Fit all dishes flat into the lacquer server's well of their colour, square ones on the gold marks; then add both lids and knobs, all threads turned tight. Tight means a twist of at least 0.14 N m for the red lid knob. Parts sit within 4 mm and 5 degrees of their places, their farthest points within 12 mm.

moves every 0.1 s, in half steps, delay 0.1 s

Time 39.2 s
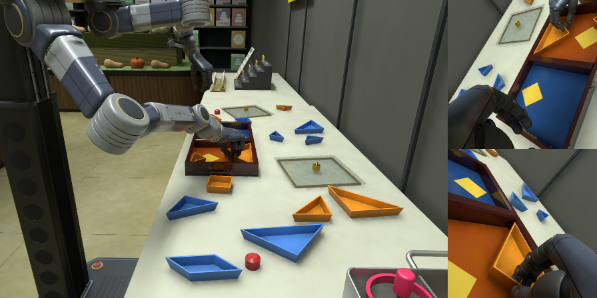C521 R505602499521596520568471567000t515542624i523554625m506553625r490543556l478542551e446545400 L472561586493600505419491557024t515473624i523434626m506433625r490460566l478461559e473489532

hold
Rt503521491i498489495m499489494
Rt501500500i500499500m500499500
Rt500499500i500502500m500501500
Rt500498500i500503500m501503500
Rt500497499i500503499m500503499
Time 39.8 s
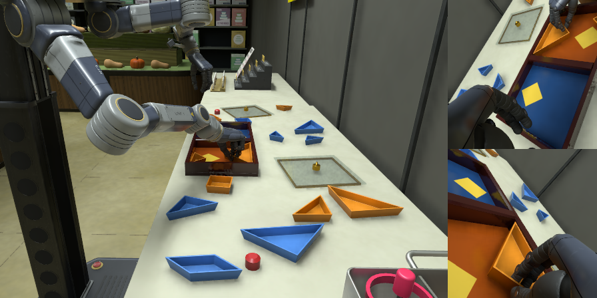C521 R505602498521596520568471567000t515540625i523555626m506555626r490543556l478542551e446545399 L472562586493600505419491557024t515473624i523434626m506433625r490460566l478461559e473489532

Rt500492500i500507500m500507500r500499502l500499501
Rt500492500m500506500r500498506l501498505
Rt500495500i501503500m500503500r500499504l500499504
Rr500499503l501498504
Rr500499505l500499504
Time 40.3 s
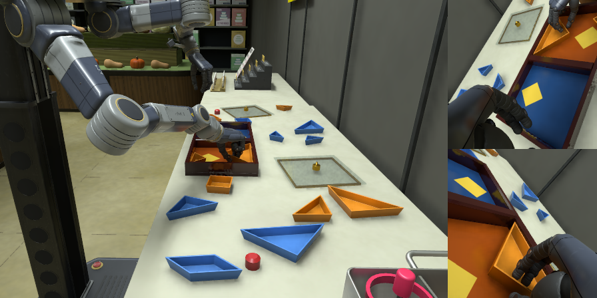C521 R505603498521596520568471567015t515532624i523562626m506562625r490541560l479540554e446545400 L472562586493600505419491557024t515473624i523434626m506433625r490460566l478461559e473489532

Rl501499504
Rr500500504
hold
Rr500500501l500500501
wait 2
R498488500
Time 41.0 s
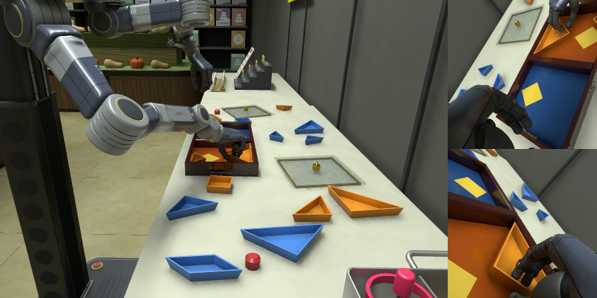C521 R505602498521596520568471567014t515532624i524562625m506561625r490540566l479539559e446545400 L472562586493600505419491557024t515473624i523434626m506433625r490460566l478461559e473489532

R498468500
R506452487500508500500
R521448465498522500500
R538456440498538500500
R551472420500550502500e471524494
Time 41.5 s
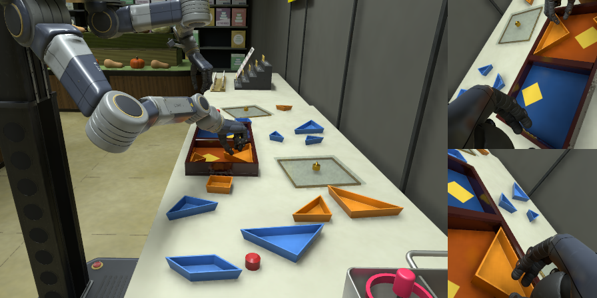C521 R508594495523596518573471562014t515532624i524562625m506561625r490540566l479539559e446543397 L472562586493600505419491557024t515473624i523434626m506433625r490460566l478461559e473489532

R558488407500558502500e472528502
R561496405500562500500e480528513
R564498406500562500500e491522521
R564500406498562500500e506512525
R562500407498562500500e518502526
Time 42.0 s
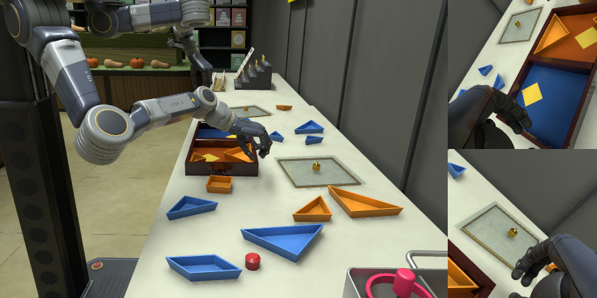C521 R524590470527596505595472514014t515532624i524562625m506561625r490540566l479539559e439550398 L472561586493600505419491557024t515473624i523434626m506433625r490460566l478461559e473489532

R564498406500562500500e528494528
R564498406500562500500e539486531
R564500406500562500500e547478534
R560500411500558500500e550472537
R554504422500552500500e548468542
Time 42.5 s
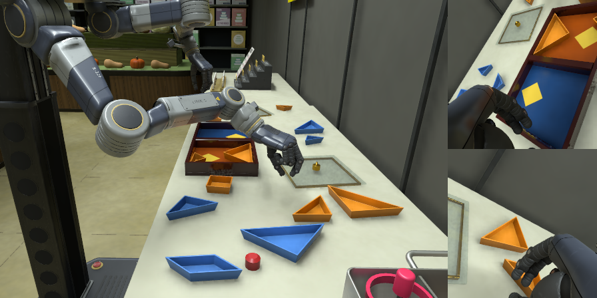C521 R542590442524596489587474458014t515532624i524562625m506561625r490540566l479539559e447548406 L472562586493600505419491557024t515473624i523434626m506433625r490460566l478461559e473489532

R540512440500540500500
R521522465500522500500
R508520485498510500500
R501508494
hold
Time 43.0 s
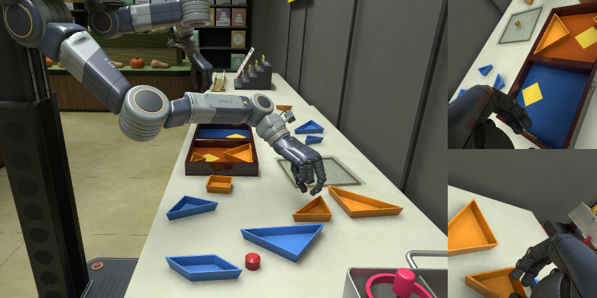C521 R551595428518597482569475433014t515532624i524562625m506561625r490540566l479539559e456543414 L472562586493600505419491557024t515473624i523434626m506433625r490460566l478461559e473489532

hold
hold
R500514500
R500528500
R498532502
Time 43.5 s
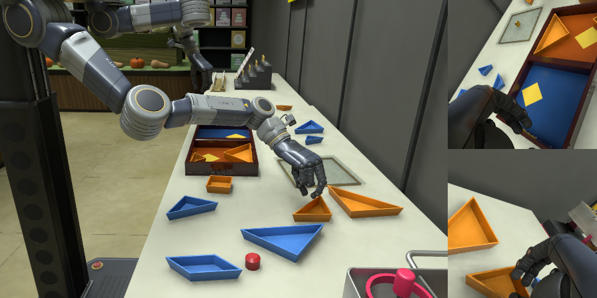C521 R552597428518597482569474433014t515532624i524562625m506561625r490540566l479539559e456543415 L472562586493600505419491557024t515473624i523434626m506433625r490460566l478461559e473489532

R498532500
R498526500
R496520499
R496512499
R498506500
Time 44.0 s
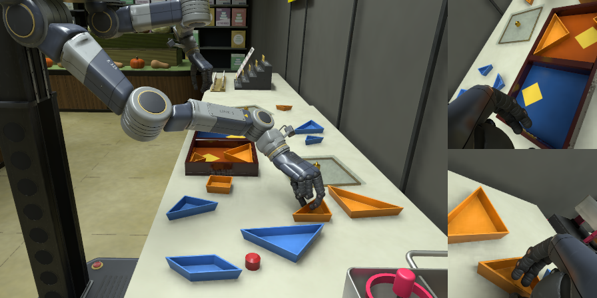C521 R552605428518597482569474433014t515532624i524562625m506561625r490540566l479539559e455545418 L472562586493600505419491557024t515473624i523434626m506433625r490460566l478461559e473489532

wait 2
R498498498
hold
Rt500503500i500497500m500496500
Rt500504500i500496500
Ri500496500m500496500
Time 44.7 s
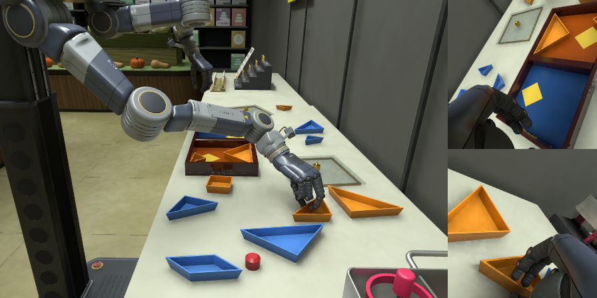C521 R552605428518597482569474433011t515534624i524560625m506560625r490540566l479539559e455545418 L472562586493600505419491557024t515473624i523434626m506433625r490460566l478461559e473489532

Rt500503500i500495500m500495500
Rt500503500i500495500
Rt500503500i500495500m500495500
Rt500503500i500495500m500496500
Rt500505499i499497499m500497499
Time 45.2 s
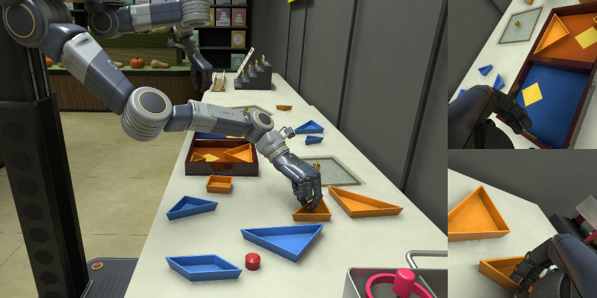C521 R552605428518597482569474433001t515538624i524554626m506554626r490540566l479539559e455545418 L472562586493600505419491557024t515473624i523434626m506433625r490460566l478461559e473489532

Rt502521491i497490495m499491494r500500498l500501498
Rt505535480i495484491m499484489r500500497l501500497
Rt506539477i495482490m499482488
Ri494481491r500500497l501501497
Ri493483492r500500497l501500498
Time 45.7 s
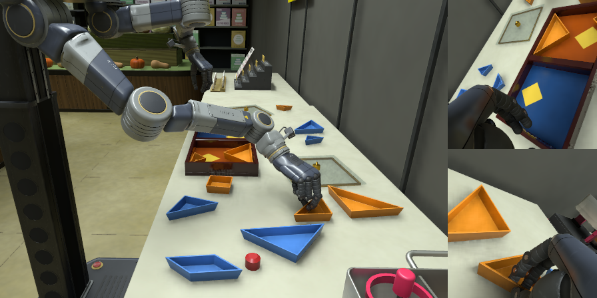C521 R552605428518597482569474433000t515540623i526551624m505552625r491540563l479539557e455545418 L472562586493600505419491557024t515473624i523434626m506433625r490460566l478461559e473489532

Ri494482491m499481489l500500498
Ri495481490r500500497l500500498
hold
Rr499501497l500501498
hold
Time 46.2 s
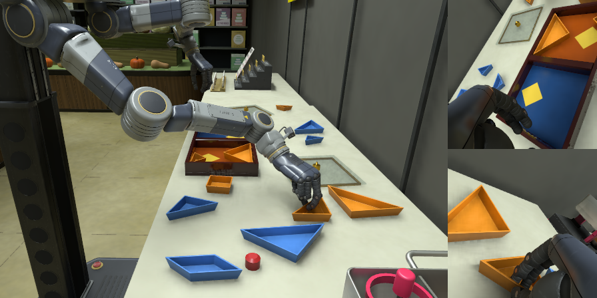C521 R552605428518597482569474433000t515540623i524552625m506552625r491540559l479540553e455545418 L472562586493600505419491557024t515473624i523434626m506433625r490460566l478461559e473489532

R498496500
R498478500r500501499l500501499
R496456501502498500500
R489436508502492500500
R480428519500480500500r500501499l500501499e488496457
R469440535498462500500e474504447
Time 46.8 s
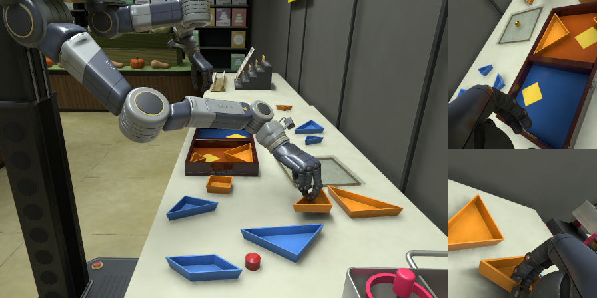C521 R551597429519597483571475434000t515540623i524552625m507552625r490541557l478541552e454545414 L472562586493600505419491557024t515473624i523434626m506433625r490460566l478461559e473489532

R456460549500450500500e460516447
R451478555500442500500e453520452
R450490560500440500500e453516456
R450496560500440500500e458510459
R452500559502440500500e464502461
